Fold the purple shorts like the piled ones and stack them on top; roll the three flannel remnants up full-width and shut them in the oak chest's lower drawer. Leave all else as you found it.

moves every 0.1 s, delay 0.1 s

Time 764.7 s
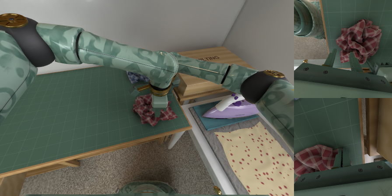C551 R526621348500600500597500525002e582554302 L513599312500600500500500600041e443526306 E500552

R499494503 L519502504500484500500
R499492503 L519501504500484500500
R499492503 L519501504501484500500
R499493503 L518502504501485500500
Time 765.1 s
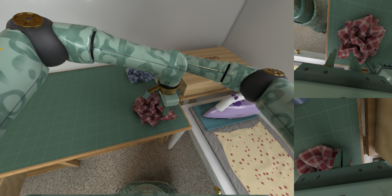C551 R526618349500600500597500525002e581553303 L521600314500600499477500597038e450525306 E500552

R499495504 L516506504500488500500
R498496505 L514510503500491499500
R498497505 L512513503500492499500
R499497505 L511513504501492500500
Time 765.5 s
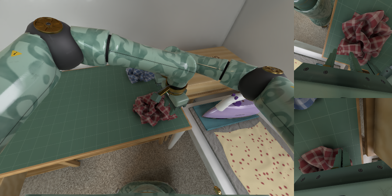C551 R525617351500600500597500525002e579552303 L527603315500600500461500592038e458527305 E500552

R499497505 L512513503501492500500
R499497505 L512513503500493500500
R498497505501500500500 L512513503500493500500
R498497505 L511512503500493500500
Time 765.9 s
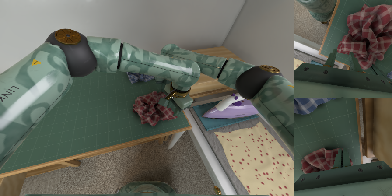C551 R525616353500600500597500525002e577552304 L532609317499600499451500587038e464531304 E500552

L507506502501495499500
L502502500
hold
hold
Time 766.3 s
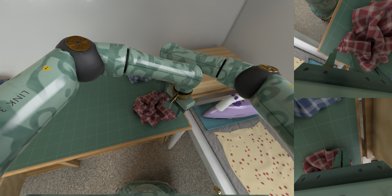C551 R525615354500600500597500525002e576552304 L534611317500600500446500584038e467533303 E500552

hold
hold
L502504499500503500500
L504509498500506500500
L506512497500508500500
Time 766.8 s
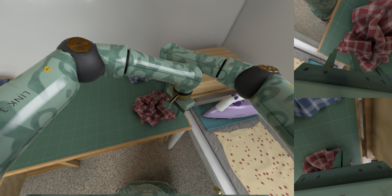C551 R525615354500600500597500525002e576552304 L535613317500600500449500586038e467534303 E500552

L505511497500507500500
L503510498
L501510499
L500510500
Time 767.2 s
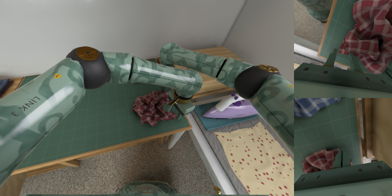C551 R525615354500600500597500525002e576552304 L537617317500600500455500589038e469538302 E500552

L500509500
L500506499
hold
hold
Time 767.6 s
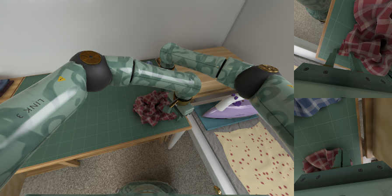C551 R525615355500600501597500525002e576552304 L537620317500600500455500589038e470540302 E500552

L500504499499501500493
hold
L501503498499500499492
hold
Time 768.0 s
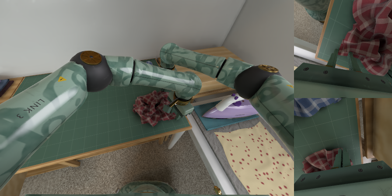C551 R525615354500600500597500525002e576552304 L537620317499600501456499590024e470540302 E500552

L501504497499500499490
L501504497499500500490
L501504497499500500493
L501504497499500499493
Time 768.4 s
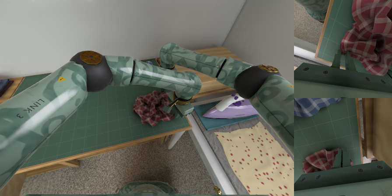C551 R525615354500600500597500525002e576552304 L537620317499600501456499590006e470540302 E500552

hold
L501504497499500499495
hold
hold
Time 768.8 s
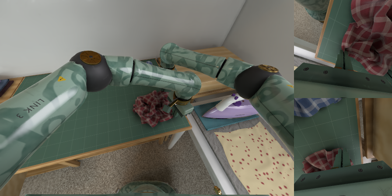C551 R525615354500600500597500525002e576552304 L537620317500600500456500590002e470540302 E500552

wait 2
L500495495
L499486493500501500500
R500499500 L498479494500502500500
L498478495500503500500
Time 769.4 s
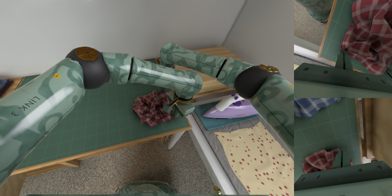C551 R525615354500600500597500525002e576552304 L536616315500600500457500590002e469539302 E500552

L499486497
hold
hold
hold
hold
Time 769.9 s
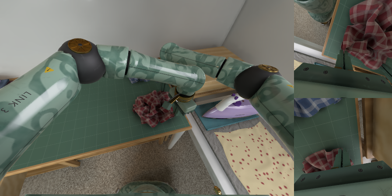C551 R525615355500600500597500525002e576552304 L536611315500600500459500591002e468535303 E500552

R500488497500504500500 L493489495500501500500
R500476495500509500500 L487479491500502500500e485478503
R500469494500511500500 L483473490500503500500
R500470493500511500500 L483474489499503500500
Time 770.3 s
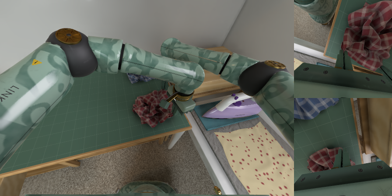C551 R525609353500600501599500517002e578549304 L533606313500600501461500592002e465531303 E500552

R501471494499511500500 L483474490499503501500
R501470495499511500500 L483475490499503501500
R500470494500510500500 L483474489500503500500
R500471493500511500500 L483474489500503500500
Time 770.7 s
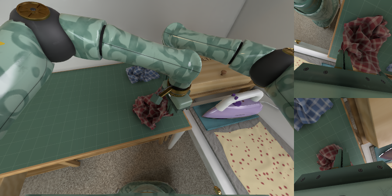C551 R525596351500600500600500501002e580541304 L525595309500600500465500594002e457522304 E500552

R501473491500512501500e508477498 L482475491500505501500
R502475488500514502500 L482476493501507501500
R503476487500514502500 L481476494501508501500
R503475486500515501500 L481476493501508501500
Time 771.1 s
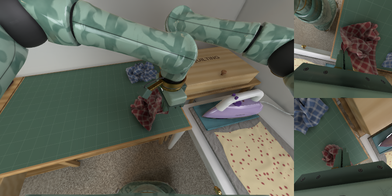C551 R526585347499600501598501483002e584532303 L518585305500600502473499596002e448514303 E500552

R503475486500515501500 L481476493501508501500
R503476487500515502500 L482476494502508500500
R503476487500514502500 L482476494502508500500
R503476487500514501500 L481476493501508501500
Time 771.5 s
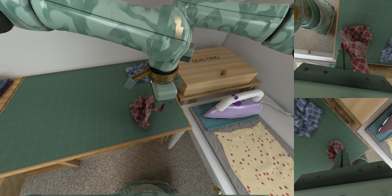C551 R527575342497600502592504462002e589524301 L510575303500600504484496599002e440507301 E500552

R502475486500515501500 L481475493501508501500
R502476486500515502500 L481476494501508501500
R503476487500515502500 L482476494501508501500
R503476487500514501500 L482477494501508501500
